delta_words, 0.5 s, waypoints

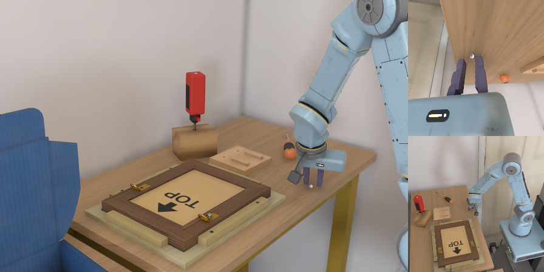R 259 533 1089, 10 95 29, -95 0 32, 19. Camera 543, 1 37 93, 100 -2 0

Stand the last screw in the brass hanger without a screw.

R right 1 down 8
